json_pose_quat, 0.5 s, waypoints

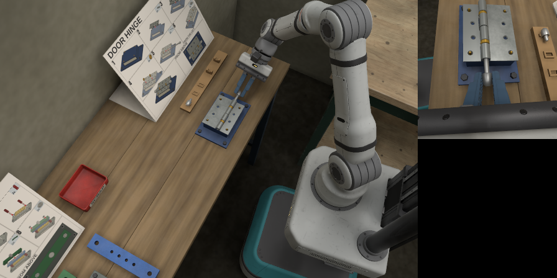R 447 -204 911, 23 64 -74, 97 -15 17, 14. Camera 314 563 2069, 13 -43 -89, -94 -34 2
{"arm": {"position": [0.447, -0.204, 0.911], "rotation": [0.169, -0.686, -0.630, -0.322], "gripper": 0.014}}

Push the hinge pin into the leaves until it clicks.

{"arm": {"position": [0.452, -0.174, 0.909], "rotation": [0.175, -0.684, -0.629, -0.326], "gripper": 0.000}}
